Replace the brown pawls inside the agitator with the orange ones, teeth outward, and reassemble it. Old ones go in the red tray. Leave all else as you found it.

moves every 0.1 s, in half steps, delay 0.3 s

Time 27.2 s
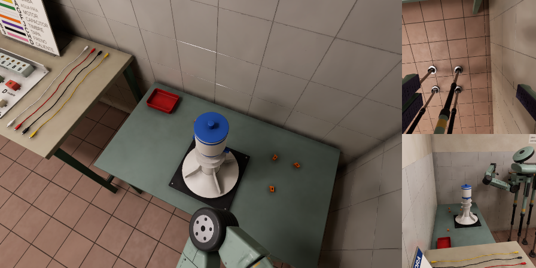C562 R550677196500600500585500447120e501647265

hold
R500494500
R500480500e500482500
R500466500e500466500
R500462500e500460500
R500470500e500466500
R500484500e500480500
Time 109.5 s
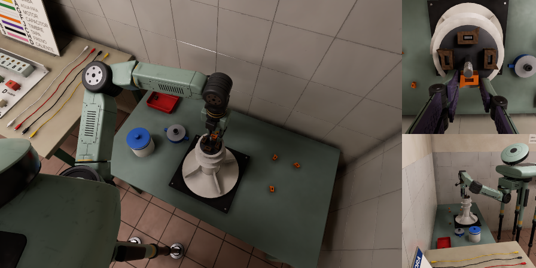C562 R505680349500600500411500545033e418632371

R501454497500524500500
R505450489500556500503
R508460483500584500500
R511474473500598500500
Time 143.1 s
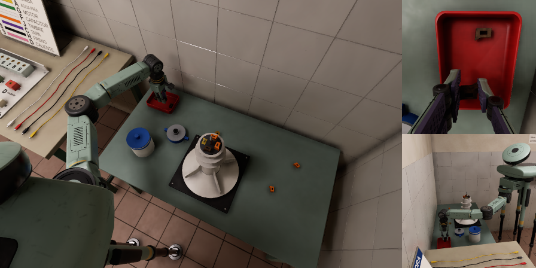C562 R438744440500600500540500592023e379675372

R500534500
hold
hold
hold
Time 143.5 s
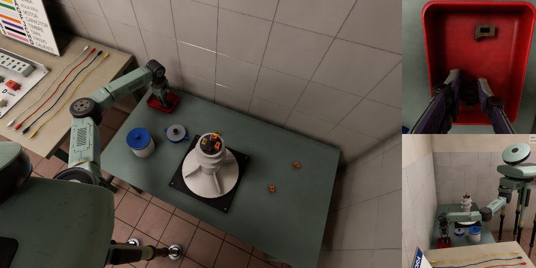C562 R439754440500600500540500592023e381680372

R502500499500500500510
hold
hold
hold
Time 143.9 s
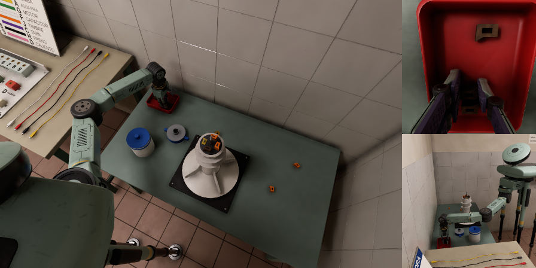C562 R439756440500600500540500592023e381681372

hold
hold
R501478502
R498454501
R492438498
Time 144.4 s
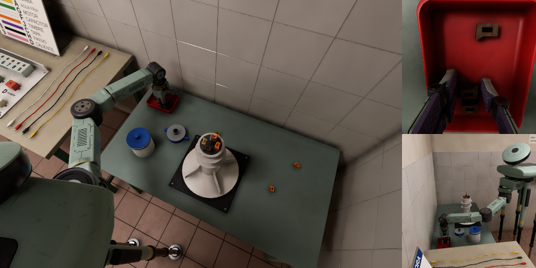C562 R439756440500600500540500592033e381681372

R479432495500500500523
R459422489e455466484
R437412482e440466476
R425410479
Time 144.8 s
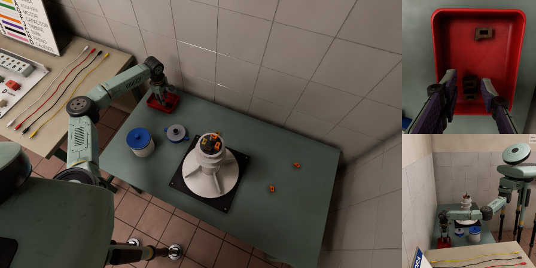C562 R438746440500600500540500592033e379677372

R418412476
R415418475
R414420477
R415420475
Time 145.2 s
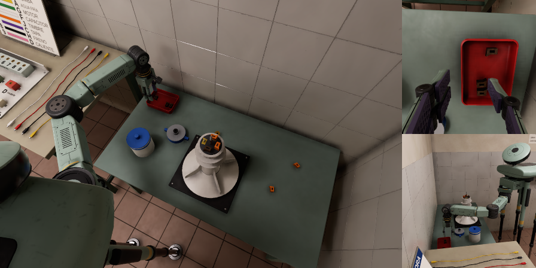C562 R424727436500600501540499592056e367668367

R414420474
R419426478
R427432482
R445448484
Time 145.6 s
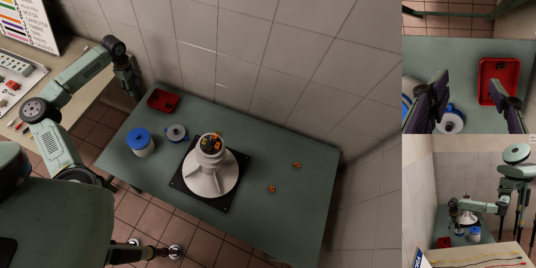C562 R405709430500600501540499592056e354660359

R463466489
R482484495
hold
hold
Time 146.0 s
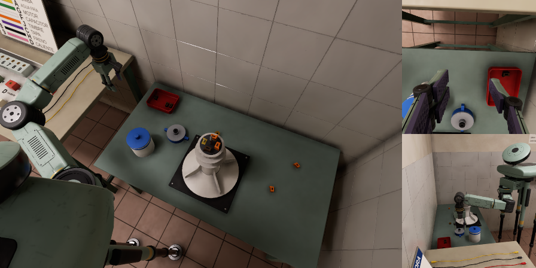C562 R392696426500600500540500592056e346653350

hold
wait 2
B500497497
B499493491
B498489484
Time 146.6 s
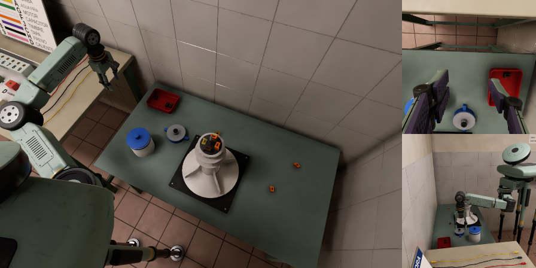C562 R390695426500600500540500592056e345652349

B497484478
B496479472
B495475467
B494472462
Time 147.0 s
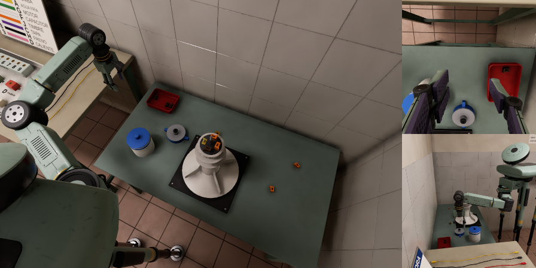C562 R397695425500600500542500591056e351652350

B494469456
B493466453
B492463449
B492461446
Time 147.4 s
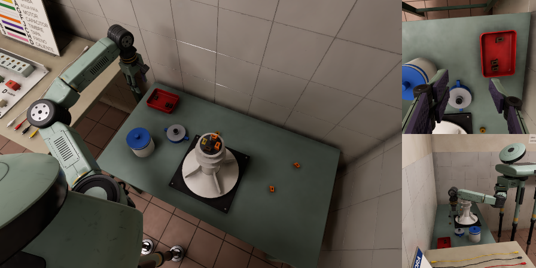C562 R427695421500600500551500586056e373652351

B491460443
B491459443
B491457440
B491456440
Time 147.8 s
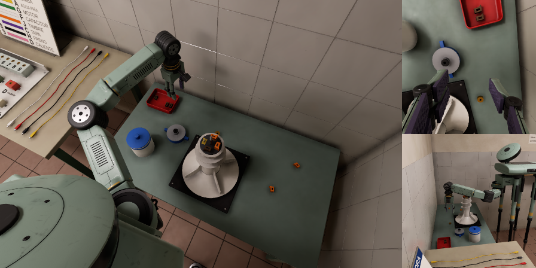C562 R471695409500600500564500577056e407652348

B490457441
B491458443
B492461445
B492462447
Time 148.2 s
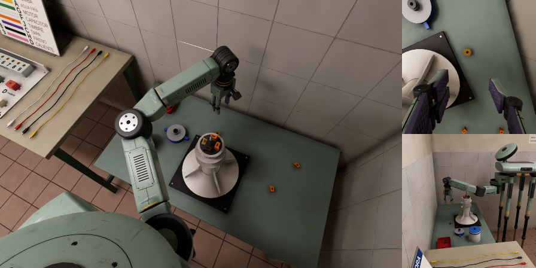C562 R519695387500600500576500564056e445651338

B492464450
B493467455
B494470459
B495474464
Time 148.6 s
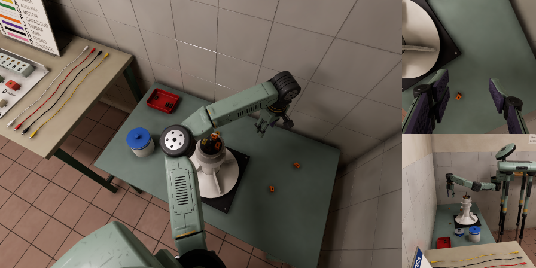C562 R561695358500600500586500551056e480651323

B496478469
B496481474
B497485480
B498490486
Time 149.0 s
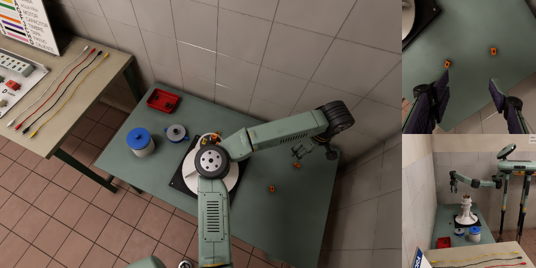C562 R588695332500600500592500539056e503651307

B500495493
hold
hold
hold
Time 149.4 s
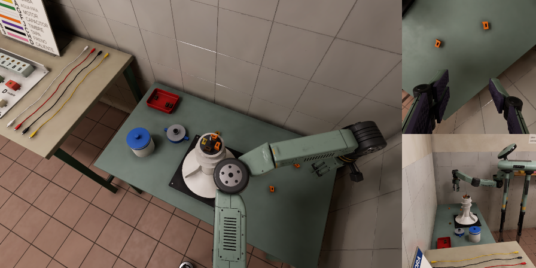C562 R601694317500600500594500533056e515651298

hold
hold
R488518501500476500500
R476536500500450500500
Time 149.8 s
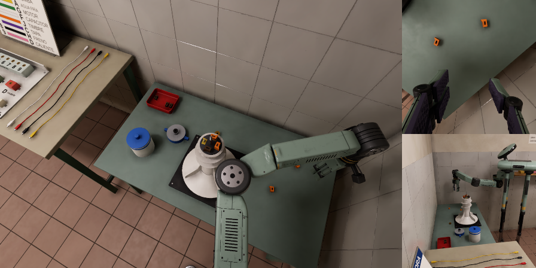C562 R601695317500600500594500533056e515651298

R472544502500422500500
R474540501500404500500
R476538500500396500500
R476536500500394500500
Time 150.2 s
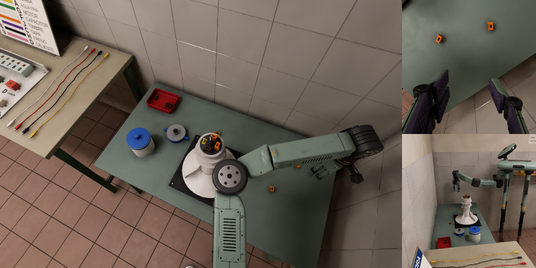C562 R599698317500600500587500550056e512653298

R477536501499392498500
R476538500499392498500
R476536500500394500500
R477536501500394500500
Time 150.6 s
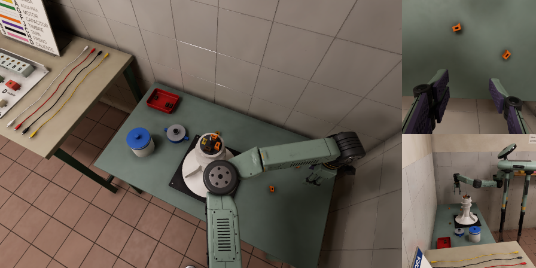C562 R594707317500600500530500596056e506655298

R477536501500394500500e477512499
R474538501500394500500
R476538500500394500500
R476536500499392498500
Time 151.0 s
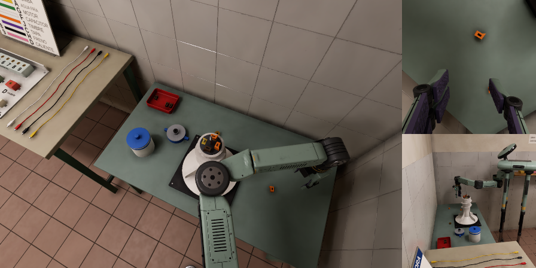C562 R588715317500600500450500587056e500656298

R476536500499392498500
R476538500498392501500
R476538500498392501500
R477536501500392500500
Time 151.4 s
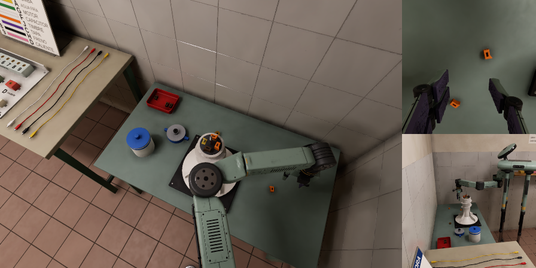C562 R583723317500600500403500524056e495658297

R475536503500392500500e478516496
R476538500500394500500
R476540500500396500500
R474540501500402500500
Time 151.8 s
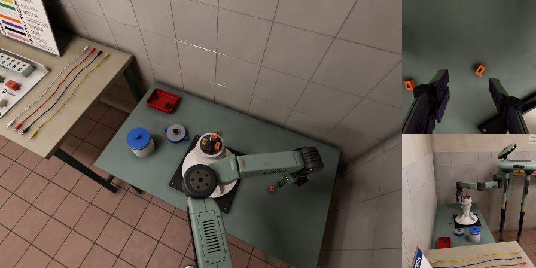C562 R578732317500600500416500446056e490659296

R476536500500430500500
R478532500500462500500
R488518501500484500500
hold
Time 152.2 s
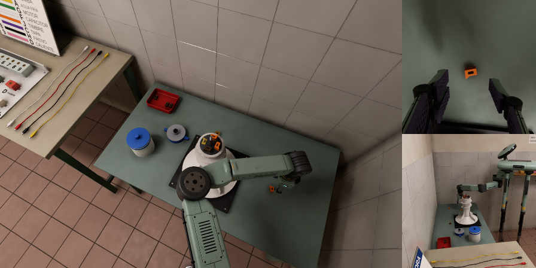C562 R572740317500600500478500402056e486663295

R500500500500500500500
hold
hold
hold
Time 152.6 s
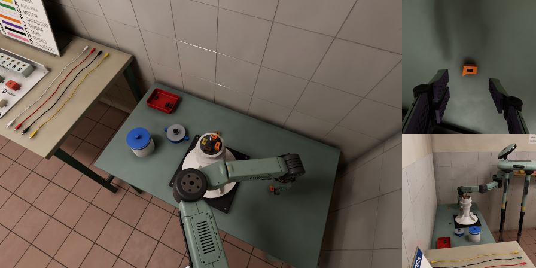C562 R569745317500600500496500400056e484664295

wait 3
R496528501500504500480
R494554499500510500500
R497558499
R500546500
R499526498
hold
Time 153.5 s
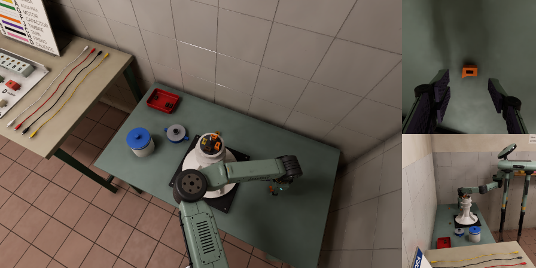C562 R568750317500600500492500400051e484667295

hold
R501500502500500500480
hold
R500500500
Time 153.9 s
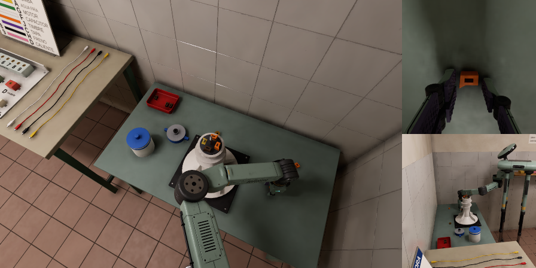C562 R568757317500600500491500400036e484671295

hold
hold
hold
hold
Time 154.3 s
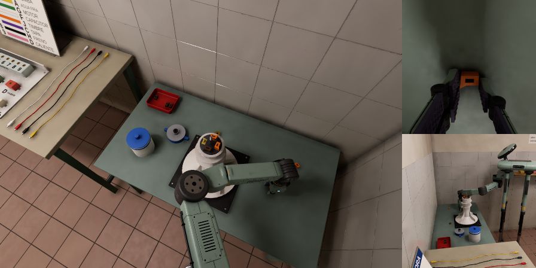C562 R568757317500600500491500400024e485671295

R500500500500500500490
hold
hold
hold
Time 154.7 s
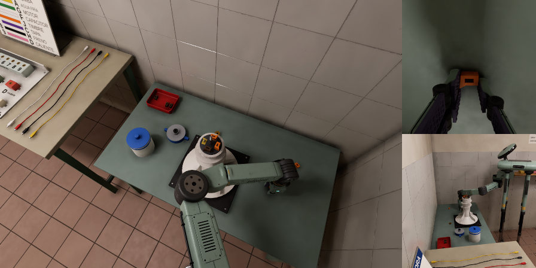C562 R568757317500600500491500400023e485671295

hold
R501472497500502500500
R504440492500504500500
R513412477500510500500e493460497
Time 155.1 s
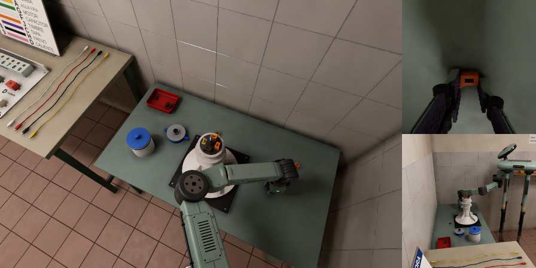C562 R568757317500600500491500400023e485671295

R521398456500518500500
R528394445498524501500
R531394440498528501500
R534394436498530501500
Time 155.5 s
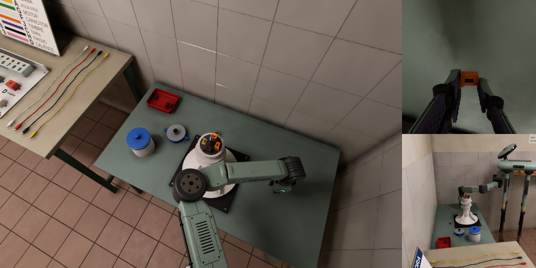C562 R570742313500600500485501401023e484665295

R534398436498528501500
R534398436498528501500
R534398436498530501500e532456497
R534396433500530500500e537458497
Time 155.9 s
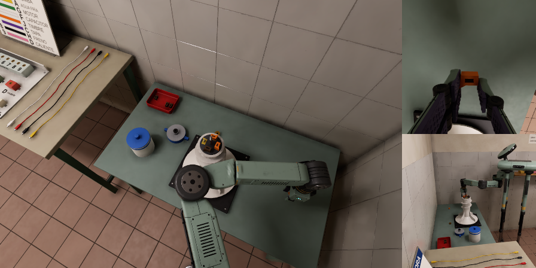C562 R577719300500600501465501406023e487652294

R536396432500530500500
R535398435498528501500
R535396435498528501500
R535394435497530499500
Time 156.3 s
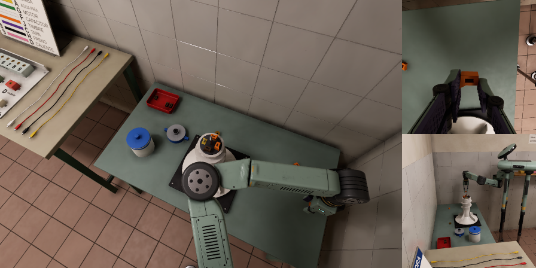C562 R584696286500600501446501416023e493642293

R534400436498528501500
R533402439500524500500e556460483
R530412445500520500500
R522434458
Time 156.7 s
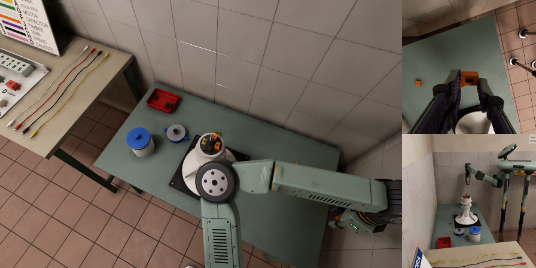C562 R592673272500600500429500430023e504631291

R514454471500504500500
R508478487
hold
hold
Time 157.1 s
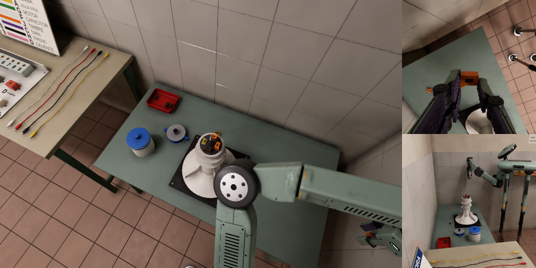C562 R598656261500600501421500439023e515622286

R500500500
hold
R500500500 B500503503
B501507509
B502511516
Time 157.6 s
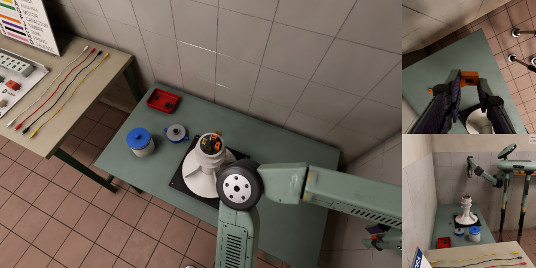C562 R598655260500600501421500439023e516620285

R499500503497500499500 B503516523
B503521530
B503525535
B504529540
